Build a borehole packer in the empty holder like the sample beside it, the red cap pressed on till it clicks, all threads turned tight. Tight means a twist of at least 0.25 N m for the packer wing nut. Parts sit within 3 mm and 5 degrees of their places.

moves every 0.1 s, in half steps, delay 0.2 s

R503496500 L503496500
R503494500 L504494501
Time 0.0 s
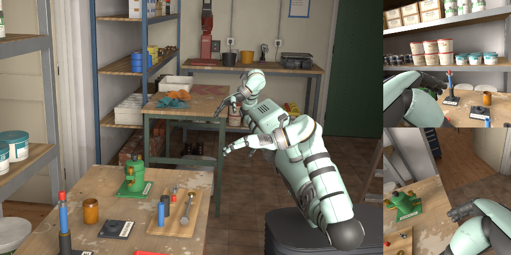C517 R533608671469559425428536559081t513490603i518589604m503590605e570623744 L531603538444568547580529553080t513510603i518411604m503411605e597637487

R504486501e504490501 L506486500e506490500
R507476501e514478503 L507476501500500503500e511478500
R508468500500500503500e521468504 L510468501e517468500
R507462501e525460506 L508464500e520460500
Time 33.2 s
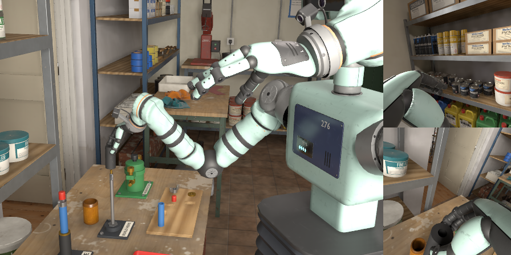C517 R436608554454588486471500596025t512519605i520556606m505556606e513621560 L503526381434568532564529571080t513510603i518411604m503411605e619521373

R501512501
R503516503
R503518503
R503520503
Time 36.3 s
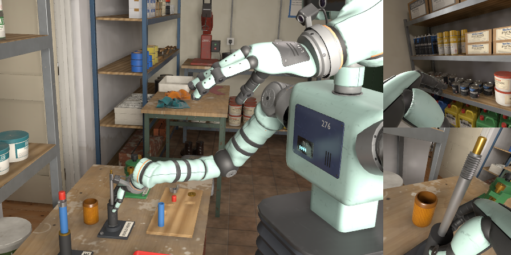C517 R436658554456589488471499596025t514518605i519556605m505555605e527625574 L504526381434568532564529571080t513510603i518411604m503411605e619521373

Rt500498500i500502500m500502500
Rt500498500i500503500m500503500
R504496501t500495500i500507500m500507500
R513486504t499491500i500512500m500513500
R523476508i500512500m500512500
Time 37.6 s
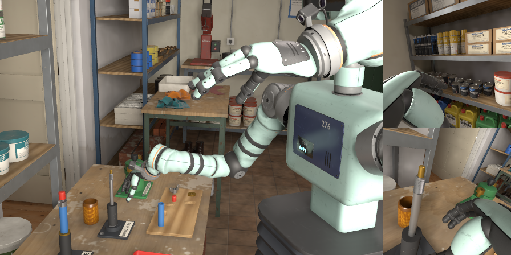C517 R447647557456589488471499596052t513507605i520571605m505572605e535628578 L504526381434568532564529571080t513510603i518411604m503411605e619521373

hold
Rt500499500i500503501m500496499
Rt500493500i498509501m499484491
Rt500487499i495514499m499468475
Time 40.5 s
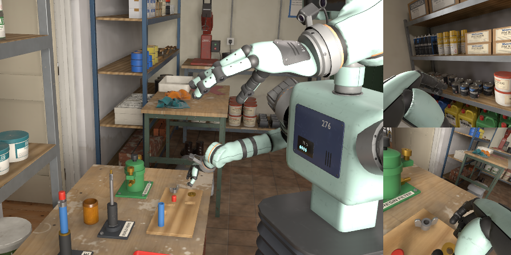C517 R496662613452587497494501600030t513510591i513568591m505537563e590608604 L504526382434568532564529571080t513510603i518411604m503411605e619521373

R501526501
R499514499
R500506500
hold
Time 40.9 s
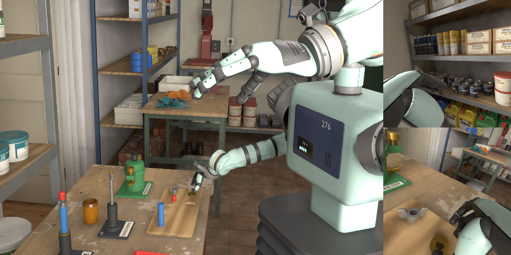C517 R499670617452587497495500600030t513510591i513568591m505537563e592610601 L504526382434568532564529571080t513510603i518411604m503411605e619522373

hold
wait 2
R499498499
R497498497
hold
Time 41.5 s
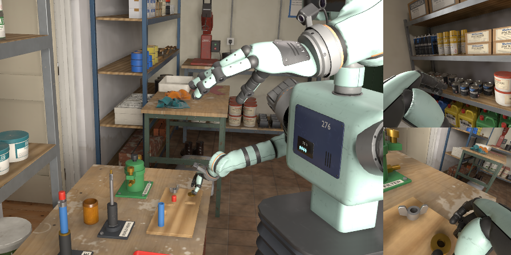C517 R499671617452588497496500600030t513510591i513568591m505537563e592611601 L504526382434568532564529571080t513510603i518411604m503411605e619522373

hold
R500504500t500502500i500498500
R500512500t500506499i500495500
R499514499
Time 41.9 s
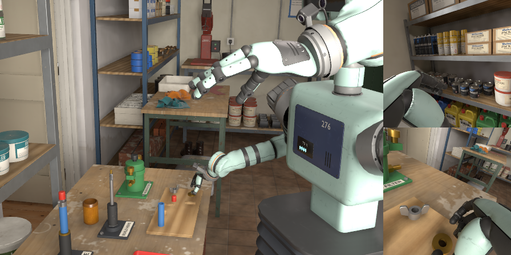C517 R499672617452588497496500600030t513510591i513568591m505537563e592611601 L504526382434568532564529571080t513510603i518411604m503411605e619522373

R499512499t500505500i500495500
R500510500i500495500
R500508500i500495500
Rt500497500i501495500
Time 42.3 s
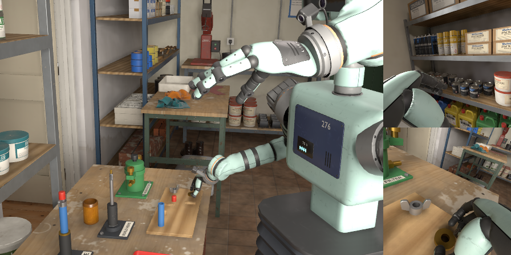C517 R499675616452587497496500600021t513516590i514563591m505537563e591613600 L504526382434568532564529571080t513510603i518411604m503411605e619522373

Rt500496500i501495500
Ri501495500
Ri500495500
Ri500495500
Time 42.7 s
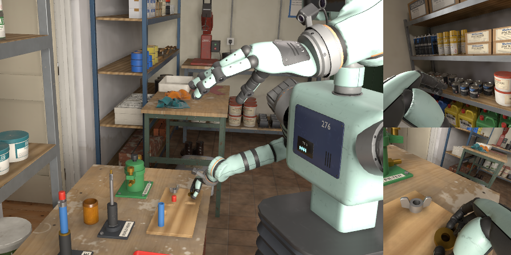C517 R499676616452588497496500600020t513514591i515557591m505537563e591613599 L504526382434568532564529571080t513510603i518411604m503411605e619522373

Ri500495500
Ri501495500
Rt500503499i500499499m500500499
Rt500504499i500499499m500500497
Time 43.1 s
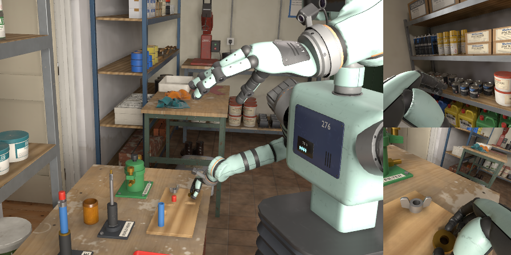C517 R499676616452588497496500600019t513513591i515552592m505537563e591613599 L504526382434568532564529571080t513510603i518411604m503411605e619522373

Rt500505499i500498498
Rm500500497
R501494501m500500497
R500488500e500492506
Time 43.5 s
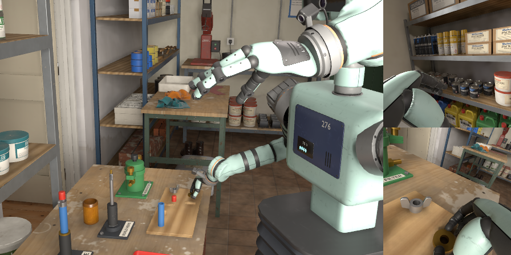C517 R499676616452588498496500600017t514515591i515553592m505537560e591613599 L504526382434568532564529571080t513510603i518411604m503411605e619522373

R493476496t500501500m500500498e497490508
R484460487500496500500e494492508
R470444470500492500500e487496510
R455430455501488501500t499501499e473500513
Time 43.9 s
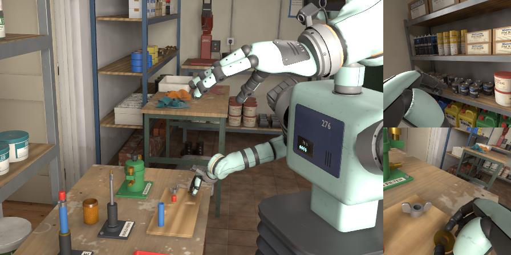C517 R498672616452588497495500600016t514516591i515553592m505537557e591612600 L504526382434568532564529571080t513510603i518411604m503411605e619521373

R443422446501486501500e462502513
R440422444500484500500e451506510
R436422442500482500500e441508509
R435424441500482500500e432512506
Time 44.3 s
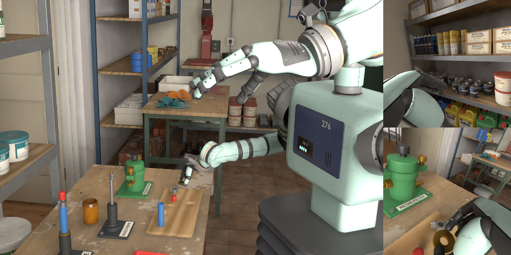C517 R488657606452587493486500599017t513516591i515553591m505537557e585612603 L504526382434568532564529571080t513510603i518411604m503411605e619521373

R435428438500482500500e422512502
R435430438500482500500e417510499
R433432437497482500500e411508493
R432436435499482501500e407506486
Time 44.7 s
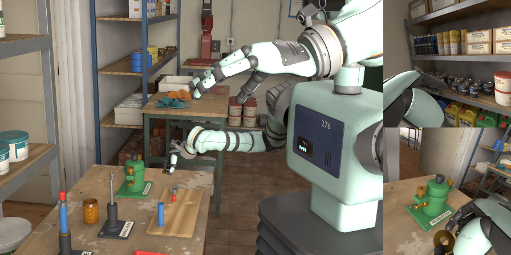C517 R473641592453588487473499596017t513516591i515553591m505537557e570614604 L504526382434568532564529571080t513510603i518411604m503411605e619521373

R431440434500482500500t500502499i501496499e404502480
R428444431500480500500m500500499e401496475
R426450429499480501500t500503499i501495498e404492472
R426454427499480501500m500500498e408488468
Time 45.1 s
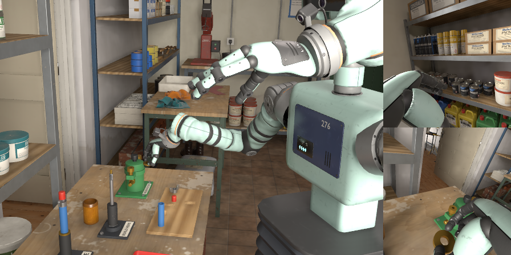C517 R458628577456588481460500591016t513516591i515553592m505537557e550616601 L504526382434568532564529571080t513510603i518411604m503411605e619521373

R426462427500478500500
R428472431499480501500
R445494445499484501500
R463510463499488501500
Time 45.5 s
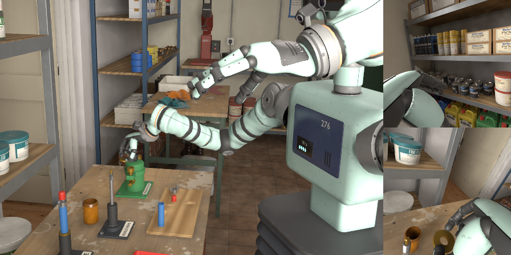C517 R441619561460588474446500584016t514516591i515553592m505537555e529613593 L503526382434568532564529571080t513510603i518411604m503411605e619521373

R483518483
R497518494
R503510500t499502498i500496498
Rt499501499i500497499
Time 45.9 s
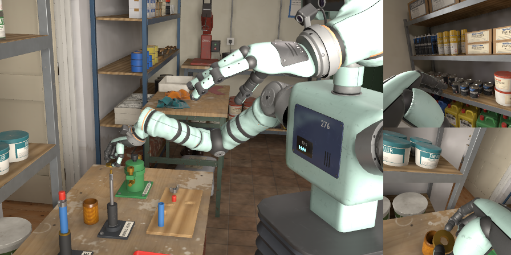C517 R433622554461588471440500580016t514516592i515553592m505537555e521612588 L503526381434568532564529571080t513510603i518411604m503411605e619521373

Rm500500501
R501498501m500500502
Ri501496498
hold
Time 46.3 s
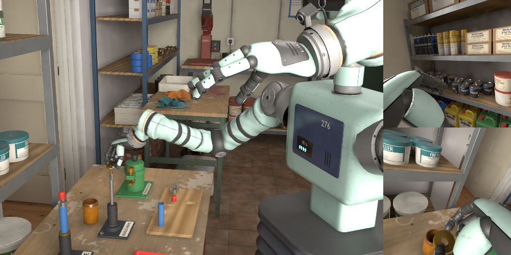C517 R433623553461587471440500580016t513516591i515553592m505537555e521613588 L503526382434568532564529571080t513510603i518411604m503411605e619521373

R504496501
hold
hold
hold
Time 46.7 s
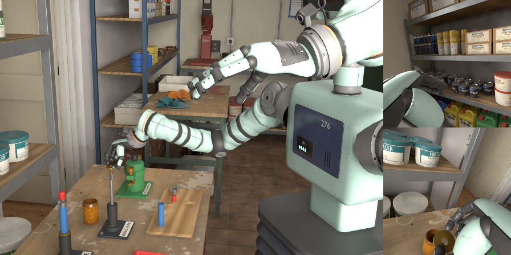C517 R434623554461587471440500580016t513516591i515553592m505537557e521613588 L503526382434568532564529571080t513510603i518411604m503411605e619521373

R501498501504500496500
R500498500507500490500
R499500499506500489500
R499500499506500489500
R500506500e490494499
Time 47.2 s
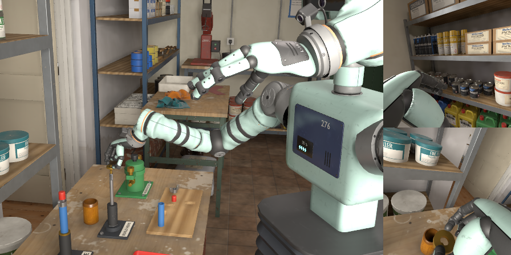C517 R434623554464590473440500580016t513516591i515553592m505537557e520612587 L503526382434568532564529571080t513510603i518411604m503411605e619521373

R503510500
R504514501
R501516501
R501520501
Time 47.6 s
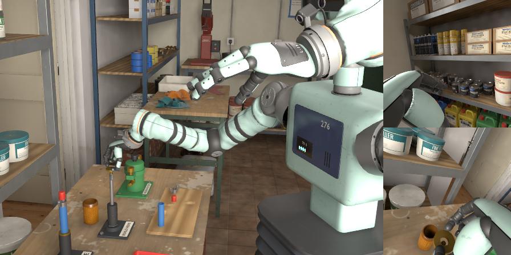C517 R433625554469592476440501580016t513516591i515553592m505537557e518612586 L503526381434568532564529571080t513510603i518411604m503411605e619522373

R503520500
R503510500
hold
hold
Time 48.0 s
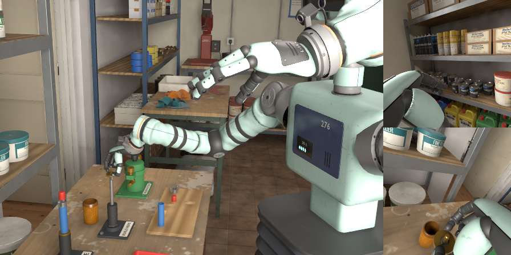C517 R433630554469592476440501580016t513516591i515553592m505537557e520613586 L503526382434568532564529571080t513510603i518411604m503411605e619522373

R501510501
R501526501
R501546501
R501562501
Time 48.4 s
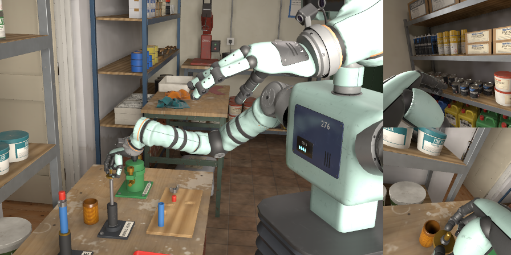C517 R433632554469592476440501580016t513516591i515553592m505537557e520613586 L503526382434568532564529571080t513510603i518411604m503411605e619522373

R503568503e514510500
R503566500500500500500e511508500
R503554500
R503540500t501501499
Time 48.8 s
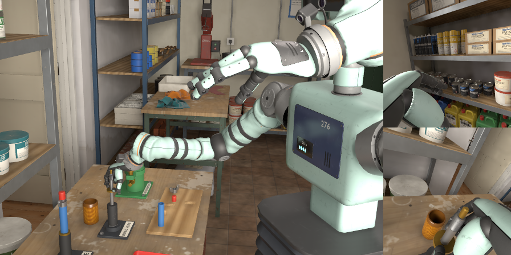C517 R433645554469592476440501580016t513516591i515553592m505537557e523616586 L503526382434568532564529571080t513510603i518411604m503411605e619521373

R501522501i500497499
R501508501
hold
hold
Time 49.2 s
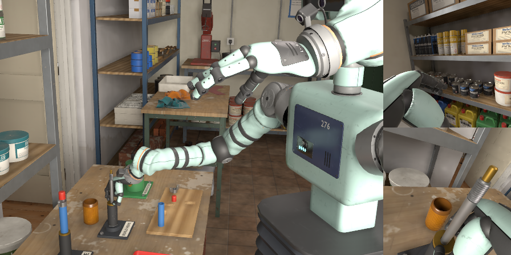C517 R433654554469592476440501580016t514516591i515552592m505537557e525617585 L503526382434568532564529571080t513510603i518411604m503411605e619521373

hold
Ri500498499
R501496501t500501500i500499500
Rt500499500i500501500
Rt500498500
Rt500497500i500503500
R504496501t499494500i499511500m500500502
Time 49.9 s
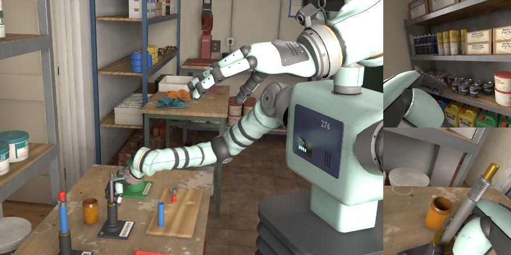C517 R433655554469592476440501580017t514516591i515553592m505537557e525617585 L503526382434568532564529571080t513510603i518411604m503411605e619521373

R511486508t499490505i498516499m500500504
R520476514i498515501m500500504
R530466521t499495503m500500503
R535460527t499500499m500500502
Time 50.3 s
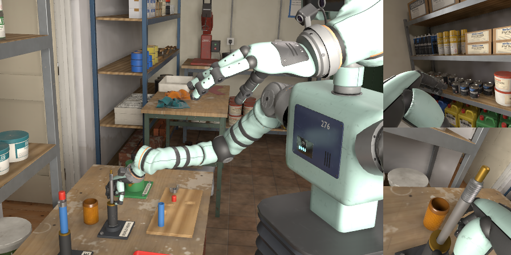C517 R435653555469592476440501580030t513508594i513565592m505537559e525617586 L503526381434568532564529571080t513510603i518411604m503411605e619521373

R531464525t500502497
R524472518e514488523
R513484510
hold
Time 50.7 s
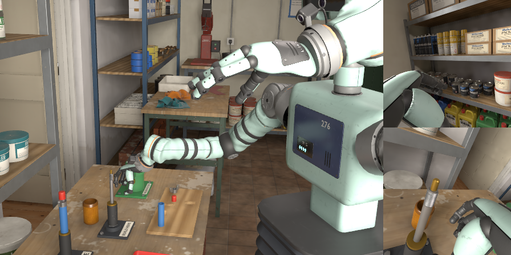C517 R441646560469592476440501580035t513506593i512571593m505537562e531616592 L504526382434568532564529571080t513510603i518411604m503411605e619521373

hold
hold
R503496500
Rt500499503i501502504m500500504
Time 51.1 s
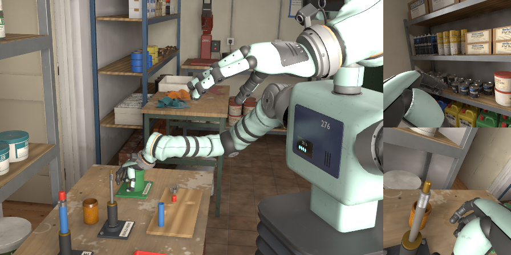C517 R442645561469592476440501580035t513507593i512571593m505537562e532615594 L503526381434568532564529571080t513510603i518411604m503411605e619521373

Rt501495508i502508509m499504519
Rt502488511i503514511m499524538
Rt500485508i506514507m499545538
Rt500488503i505507503m501545524
Rt499495500i504503500m502534507
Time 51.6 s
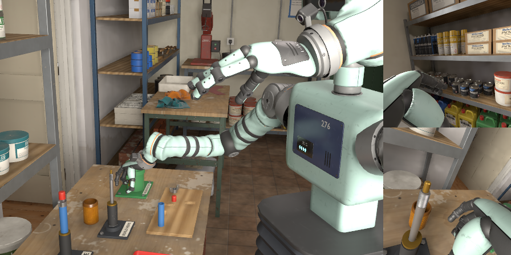C517 R442644561469592476440501580046t514502600i514580602m504540581e532615594 L503526382434568532564529571080t513510603i518411604m503411605e619521373

Rt499497499i502501500m501516500
hold
hold
Rm500501500
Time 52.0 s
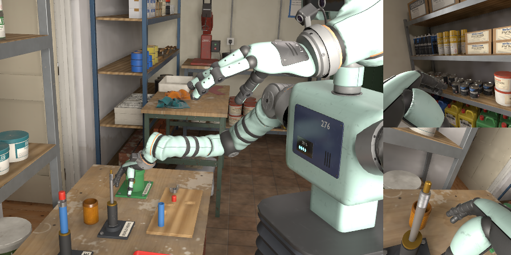C517 R442644561469592476440501580081t513491603i519589604m505587605e532615594 L503526382434568532564529571080t513510603i518411604m503411605e619521373

hold
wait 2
R517496500499492501500t500511502i500495501m500494500
R534494500499482501500t500517502i500489501m500489500
R559492500499468504500t500516501i500488501m500488500
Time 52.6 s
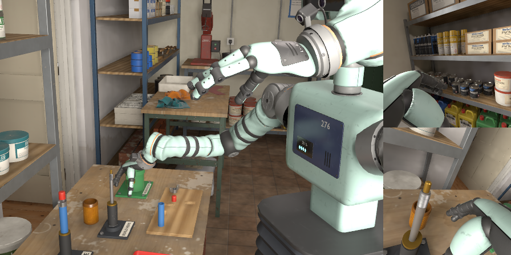C517 R443644561469592475440501580081t513489603i520589604m505589605e532615594 L503526382434568532564529571080t513510603i518411604m503411605e619521373

R582492500494454506500t500512500i500489500m500488500
R595490498492446506500t500510500i500489500m500488500
R596492497493444504500i500489500m500488500e588424568
R582502497496452504500t500506500i500501500m500499500e569432549
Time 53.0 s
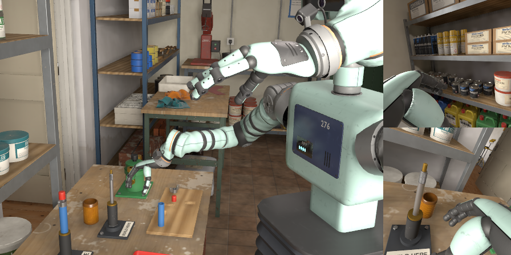C517 R457643560475590465420501560055t513507605i520575606m505575605e544609605 L503526382434568532564529571080t513510603i518411604m503411605e619521373

R562514497494464503500t500509499i500501500m500499500
R534526497496478501500t500499500i500500499m500499500
R513534499497490500500t500501500i500495500m500496500
R504528501t500497500i500499500m500498500
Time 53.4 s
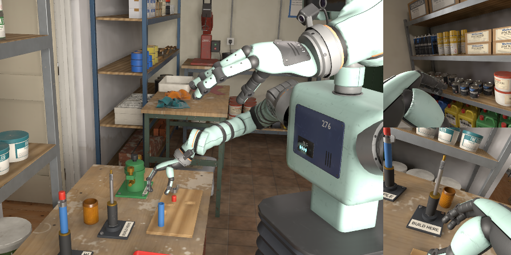C517 R473645559485588455405500532042t513516604i520571606m505570605e560596615 L504526382434568532564529571080t513510603i518411604m503411605e619521373

R501516501t500499500i501500500
Rt500504500i500498500m500498500
R501500499t500499500i500498500
Rt500502500
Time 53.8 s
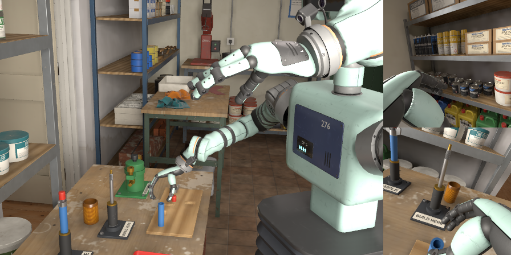C517 R474651559486588454405500530041t513514605i520568605m505567605e562598615 L503526382434568532564529571080t513510603i518411604m503411605e619521373

Rt500498500i500498500
hold
Ri500499500
hold
R500496500
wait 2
R500508500t500503500i500497500m500497500
R500520500t500505500i500495500m500495500
